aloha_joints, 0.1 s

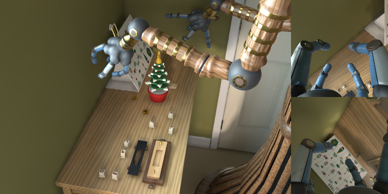R joints -4 -17 18 112 0 -58 -109, 558 -421 232, 58 -22 -78, -3 96 -29, 59, tips 0 -39 178, 146 0 158, 0 40 179, -146 0 157. L joints -22 4 16 102 -1 -67 108, 733 171 295, 62 -6 -78, 16 -97 20, 80, tips 0 50 179, 49 0 179, 0 -50 179, -50 1 179. Torso joints 716. Base. Camera 68 1177 1034, 34 -72 -60, -91 -42 0
[-0.380, 0.063, 0.284, 1.775, -0.013, -1.161, 1.889, 0.41, 0.000, 0.050, 0.179, 0.049, 0.000, 0.179, 0.000, -0.050, 0.179, -0.050, 0.001, 0.179, -0.071, -0.296, 0.322, 1.953, -0.005, -1.005, -1.899, 0.30, 0.000, -0.039, 0.178, 0.146, 0.000, 0.158, 0.000, 0.040, 0.179, -0.146, 0.000, 0.157, 0.716, 0.000, 0.000, 0.000]

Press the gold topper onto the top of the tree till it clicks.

[-0.370, 0.046, 0.290, 1.738, 0.000, -1.073, 1.872, 0.41, 0.000, 0.050, 0.179, 0.049, 0.000, 0.179, 0.000, -0.050, 0.179, -0.050, 0.001, 0.179, -0.071, -0.296, 0.322, 1.953, -0.006, -1.005, -1.899, 0.31, 0.000, -0.039, 0.178, 0.145, 0.000, 0.159, 0.000, 0.040, 0.179, -0.146, 0.000, 0.157, 0.716, 0.000, 0.000, 0.000]
